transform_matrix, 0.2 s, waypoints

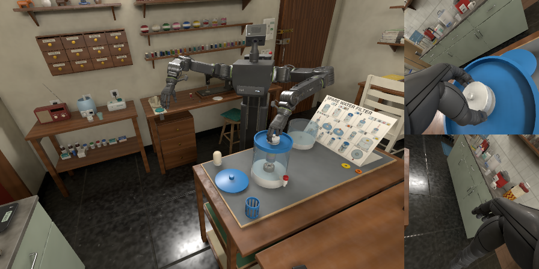R 610 -355 1133, 1 0 -100, 100 0 1, 81, tips 13 -10 103, 18 89 104, 3 90 105, -11 90 102, -24 88 86. L 630 222 1025, 0 1 -100, -93 37 0, 51, tips 12 -9 104, 20 -72 105, 6 -72 105, -9 -36 47, -19 -35 43. Base. Camera 1527 265 1570, -77 -37 -52, -40 92 -7
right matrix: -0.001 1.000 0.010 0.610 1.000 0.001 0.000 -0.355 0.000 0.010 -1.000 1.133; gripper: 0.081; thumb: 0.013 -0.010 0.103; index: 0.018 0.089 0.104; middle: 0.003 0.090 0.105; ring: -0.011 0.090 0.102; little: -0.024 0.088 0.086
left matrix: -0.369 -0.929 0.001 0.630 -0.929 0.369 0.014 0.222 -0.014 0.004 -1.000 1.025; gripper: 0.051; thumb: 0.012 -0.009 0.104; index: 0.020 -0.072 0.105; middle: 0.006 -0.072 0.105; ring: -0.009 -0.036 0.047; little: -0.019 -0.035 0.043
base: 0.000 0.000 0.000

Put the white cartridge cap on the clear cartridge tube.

right matrix: 0.000 1.000 -0.002 0.611 1.000 0.000 -0.001 -0.356 -0.001 -0.002 -1.000 1.133
left matrix: -0.957 -0.291 0.011 0.631 -0.291 0.957 -0.006 0.224 -0.009 -0.009 -1.000 1.021; gripper: 0.036; thumb: 0.015 -0.044 0.094; index: 0.018 -0.052 0.102; middle: 0.005 -0.053 0.101; little: -0.018 -0.034 0.043
